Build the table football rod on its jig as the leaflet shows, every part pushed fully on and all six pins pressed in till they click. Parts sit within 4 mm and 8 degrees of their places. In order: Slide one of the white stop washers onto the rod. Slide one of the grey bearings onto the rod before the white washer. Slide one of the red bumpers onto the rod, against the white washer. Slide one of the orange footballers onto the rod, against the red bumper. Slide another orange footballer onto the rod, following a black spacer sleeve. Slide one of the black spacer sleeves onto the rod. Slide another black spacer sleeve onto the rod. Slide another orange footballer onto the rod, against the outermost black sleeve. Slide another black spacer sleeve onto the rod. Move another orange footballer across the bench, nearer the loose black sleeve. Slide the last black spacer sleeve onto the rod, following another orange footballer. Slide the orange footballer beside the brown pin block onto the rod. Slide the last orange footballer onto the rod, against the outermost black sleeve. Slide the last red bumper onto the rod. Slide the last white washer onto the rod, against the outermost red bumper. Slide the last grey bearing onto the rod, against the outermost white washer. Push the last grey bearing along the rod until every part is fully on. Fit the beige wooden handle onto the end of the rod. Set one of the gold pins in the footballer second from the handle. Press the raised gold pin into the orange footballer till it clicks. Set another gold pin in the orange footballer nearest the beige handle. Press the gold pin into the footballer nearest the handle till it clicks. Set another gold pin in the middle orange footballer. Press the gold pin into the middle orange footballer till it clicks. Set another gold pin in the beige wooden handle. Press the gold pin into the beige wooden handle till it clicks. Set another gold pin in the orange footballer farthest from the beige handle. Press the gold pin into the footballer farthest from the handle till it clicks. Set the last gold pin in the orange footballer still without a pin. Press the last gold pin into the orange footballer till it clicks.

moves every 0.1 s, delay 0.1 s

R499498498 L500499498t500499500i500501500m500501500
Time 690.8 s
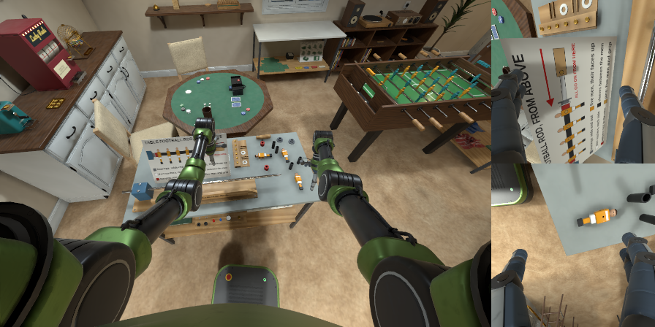C555 R590710375500600500506500600126t500425646i512574647m488574647e574624313 L458697409503588548495548412126t500575645i512426647m488426647e452634311

L498498499500503500500t500491500i500509500m500509500
L495496500500507500500t500488500i500512500m500512500
L490494501499514501500t500489500i500511500m500511500
L486491502499520502500t500489500i500511500m500511500
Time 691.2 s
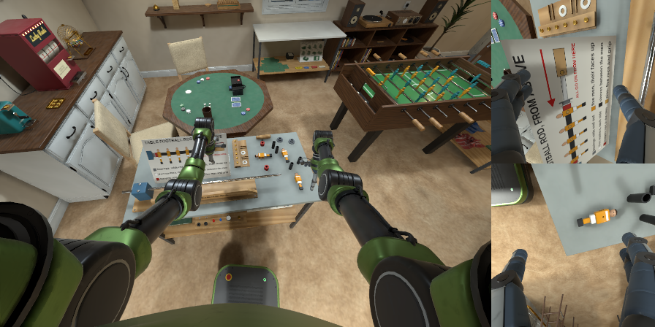C555 R590710375500600500506500600126t500425646i512574647m488574647e574624313 L457697409505588547491548413111t500565646i512436647m488436647e452634311

L481488503498528502500t500489500i500511500m500511500
L476484503498535503500t500489500i500511500m500511500
L473483504497540503500t500489500i500511500m500511500
L472482504497542503500t500489500i500511500m500511500
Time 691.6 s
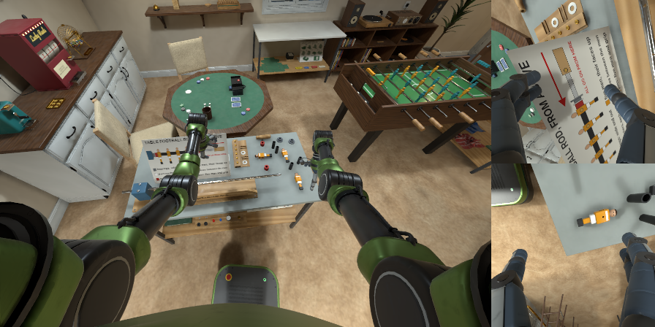C555 R590709375500600500506500600126t500425646i512574647m488574647e574624313 L451693410518589542461545420085t500552646i512449647m488449647e449632313

L473481504497543503500t500489500i500511500m500511500
R500499497 L473481503497543504500t500489500i500512500m500512500
L473480503498543504500t500489500i500512500m500512500
L473481503498543504500t500496500i500503500m500503500
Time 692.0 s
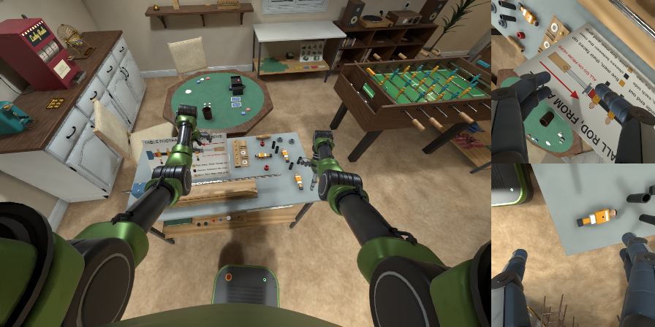C555 R591710375500600500506500600126t500425646i512574647m488574647e575624313 L442687412532591526426541447058t500538646i512463647m488463647e444626319

L474481503498541504500t500489497i500508498m500508498
L476482502497539504500t500495500i500505500m500505500
L480484501498533504500t500489498i500509499m500509499
L485487500498527503500t500478493i500518496m500518496
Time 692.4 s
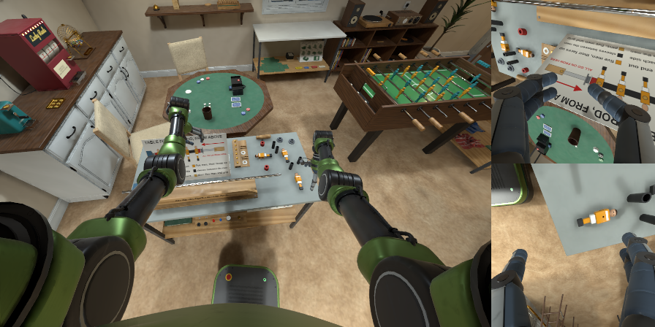C555 R591710375500600500506500600126t500425646i512574647m488574647e575624313 L434681413536593507408537487041t500529645i512471646m488471646e440618324

L490491499499518502500t500494499i500505499m500505499
Lt500509502i500495501m500495501
L498498498t500514504
hold
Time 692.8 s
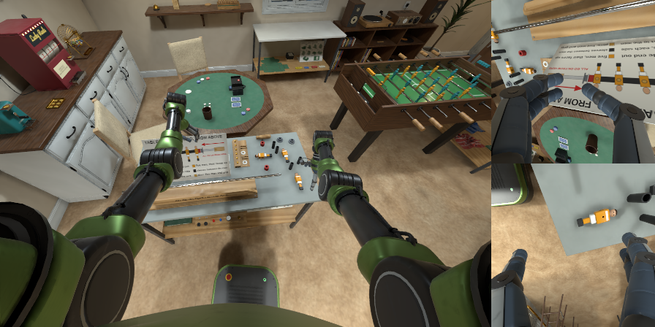C555 R591710375500600500506500600126t500425646i512574647m488574647e575624313 L430678413534594498406534505030t500524644i512476646m488476646e439614327

Li500497501
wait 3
L501498497
L501497496
hold
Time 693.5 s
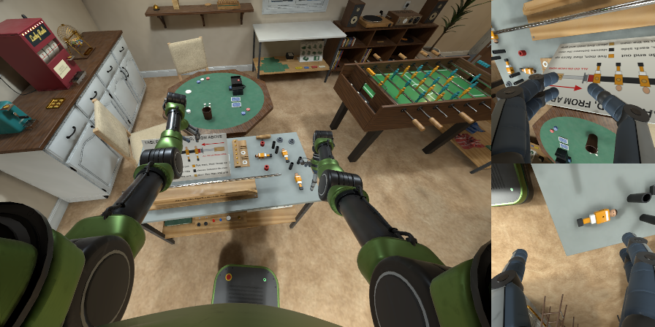C555 R591710375500600500506500600126t500425646i512574647m488574647e575624313 L430679413534594498406534505039t500529645i512472647m488473646e439614327

hold
L500499497
hold
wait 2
B503500502
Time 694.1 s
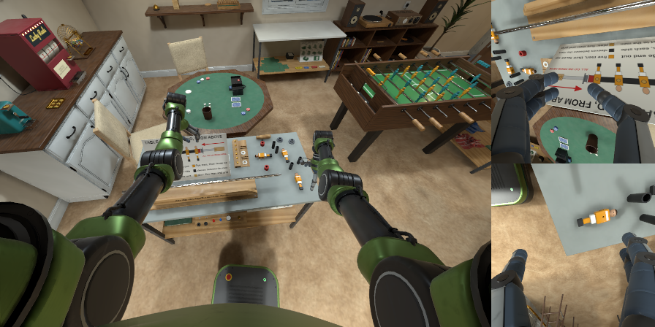C555 R591710375500600500506500600126t500425646i512574647m488574647e575624313 L430678413534594498406534505039t500529645i512472647m488473646e439615326

B510501505
B519502510
B528504514
B535505518
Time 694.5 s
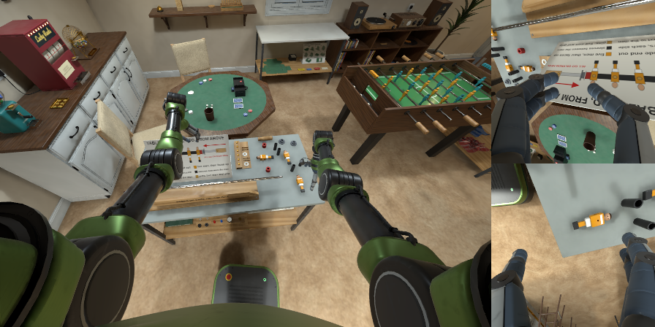C555 R590709377500600500506500600126t500425646i512574647m488574647e575624314 L430677414534594499406534505039t500529645i512472647m488473646e439615328

B541505521
B545506523
B548506525
B548507525
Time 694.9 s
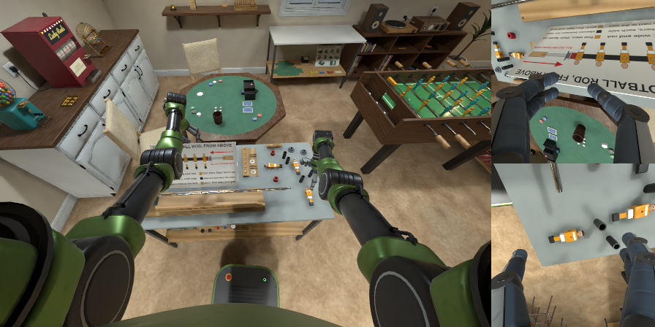C555 R590710375500600500506500600126t500425646i512574647m488574647e576623310 L430678413534594498406534505039t500529645i512472647m488473646e440614324

B547506525
B544506523
B540505521
B534504518
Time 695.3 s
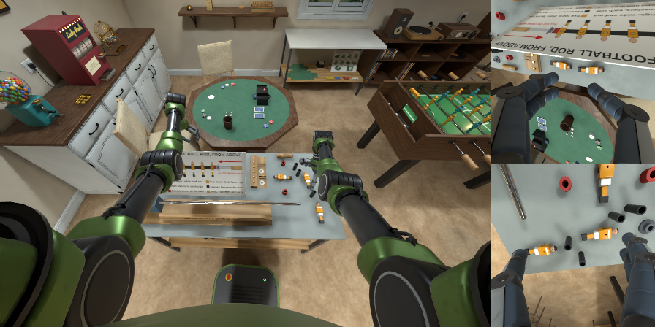C555 R591710375500600500506500600126t500425646i512574647m488574647e576624309 L430678412534594498406534505039t500529645i512472647m488473646e440615324

B527503514
B519502510
B510501505
hold
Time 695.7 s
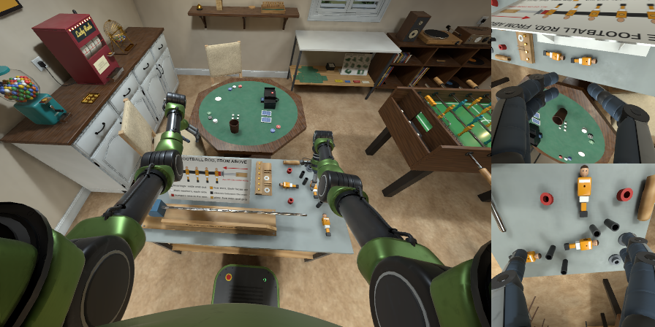C555 R591710374500600499506500600126t500425646i512574647m488574647e575624310 L430679412534594498406535505039t500529645i512472647m488473646e439616324

hold
hold
hold
hold
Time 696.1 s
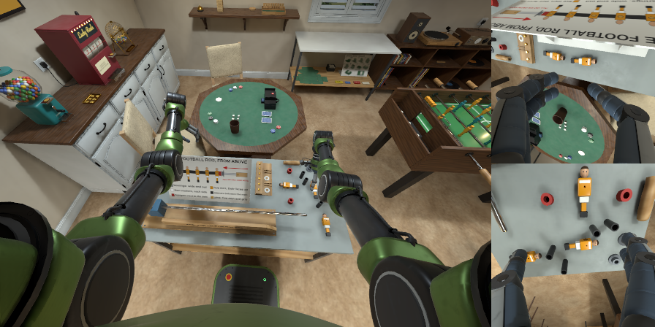C555 R591709376500600500506500600126t500425646i512574647m488574647e574624313 L430678413534594498406534505039t500529645i512472647m488473646e439616327

R499499500
hold
hold
hold
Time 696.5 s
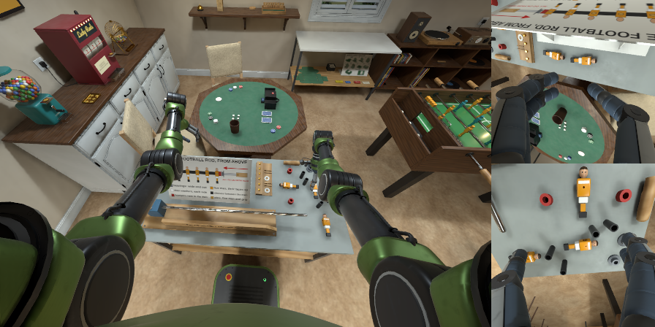C555 R591710375500600500506500600126t500425646i512574647m488574647e575624312 L431678412534594498406534505039t500529645i512472647m488473646e439615326

hold
hold
hold
R498497502501495500500t500505500i500495500m500495500 L503499498500502501500i500501499
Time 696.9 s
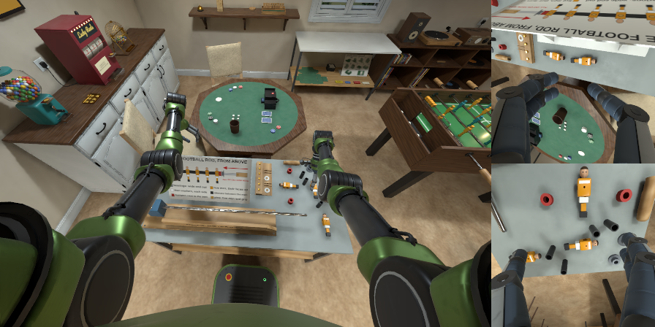C555 R591709375500600500506500600126t500425646i512574647m488574647e575624313 L430678413534594498406534505039t500529645i512472647m488473646e439615326

R497496506502490500500t500512500i500488500m500488500 L507500497501505501500t500494499i500506499m500504500
R494492512504481500500t500511500i500489500m500489500 L514500495502510503500t500498500i500502500m500501500
R492489517506473500500t500511499i500490499m500490499 L519500494503514504500t500492498i500506499m500506499
R488483523507464500500t500511499i500490499m500490499 L525500494503519505500t500501501i500499501m500499501
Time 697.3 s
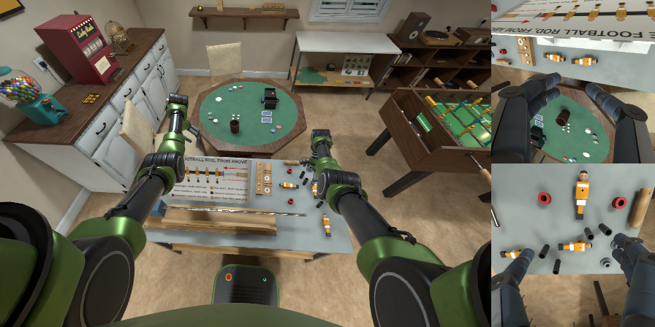C555 R590708378500600502492498600108t500437646i512562647m488562647e574623313 L433678412532595497406532512034t500526645i512475646m488475646e440617325

R485479527507457500500t500511500i500489500m500489500 L530500493504522506500m500499501
R484475529507453499500t500512500i500488500m500488500 L532501492504524506500t500504501
R483473529507451498500t500513500i500487500m500487500 L534501492505524507500m500499500
R482472529507451497500t500512500i500488500m500488500 L533501492505524507500i500499500
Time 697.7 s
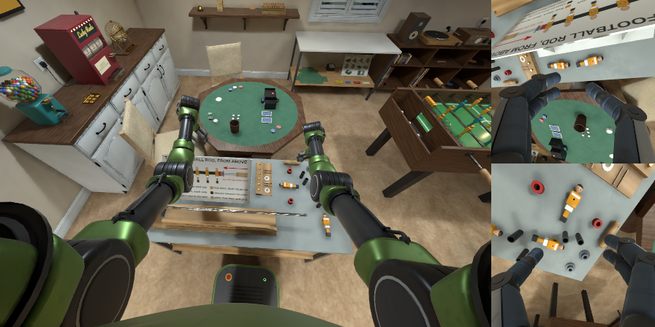C555 R585702388496599510446490583080t500451646i512548647m488548647e568625313 L443679410525597494411525537035t500527645i512475647m488475647e446624321

R482471529506451497500t500512500i500488500m500488500 L534501492505524507500
R481471529505451496500t500512500i500488500m500488500 L533501491505525507500
R482471529504451495500t500504500i500497500m500497500 L533501491505525507500
R482471529503451494500t500510498i500493499m500493499 L533501491505525507500
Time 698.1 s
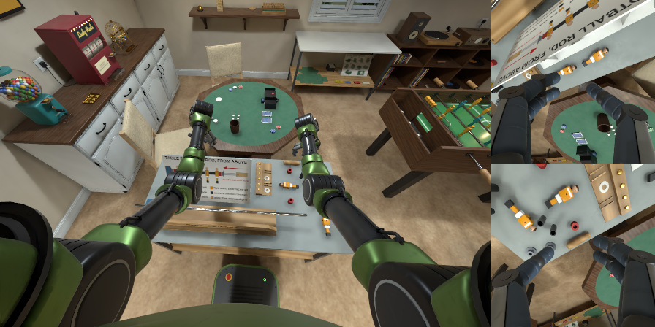C555 R578692399493599513409488539051t500466646i512534647m488534647e563627312 L454680408514599494423515562036t500527645i512474647m488474647e453630315

R482471529503451494500t500503500i500497500m500497500 L533500491505524507500
R482472527502453494500t500503500i500495500m500495500 L531500491505523506500
R484474525502457494500t500509498i500492499m500492499 L529500491505521506500
R486478520502465494500t500523493i500483496m500483496 L524501492504517505500
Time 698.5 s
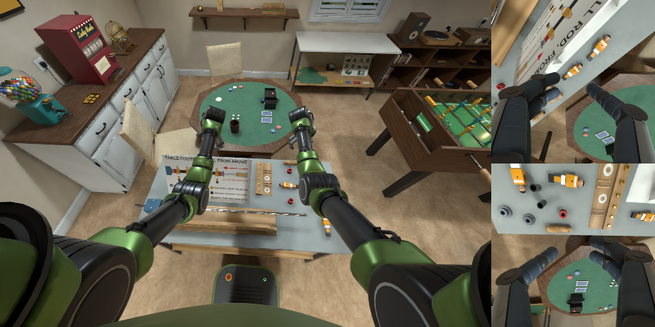C555 R572683409492599511401494484042t500471645i512529646m488529646e559626312 L464680406505600497443505582036t500527645i512474647m488474647e458636309

R489483515502474495500t500504500i500496500m500496500 L518500494504513504500
R494489508501484497500t500491503i500505502m500505502 L511500496502508502500
R497494504t500486504i500509502m500509502
hold
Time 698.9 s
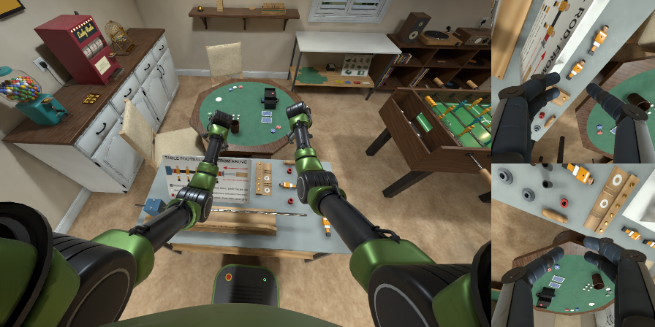C555 R569678414495599510410500455031t500476645i512524646m488524646e558625314 L470680404500600500455500589036t500527645i512474647m488474647e461639305

R500499499501500500500
hold
hold
R500499498
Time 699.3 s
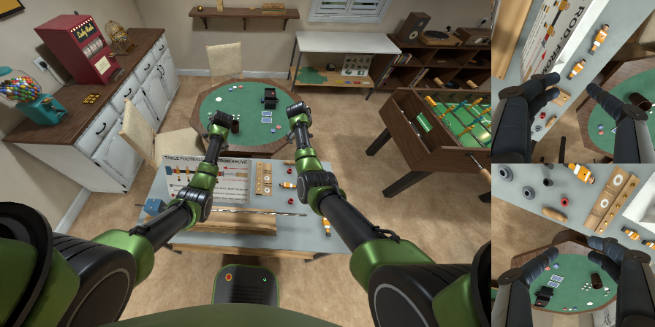C555 R569678415495599511411500455040t500471645i512528646m488528646e558625313 L470680404500600500456500590036t500527645i512474647m488474647e461639304

hold
hold
R499499497 L499499500
R499498497
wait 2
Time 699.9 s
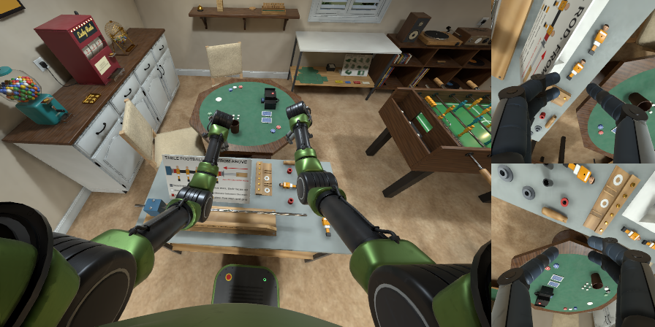C555 R569678414495599511411500455040t500471645i512528646m488528646e558626313 L470680405500600500456500590036t500527645i512474647m488474647e461639305

R500499498
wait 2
B500497500
B500489500
B500478500
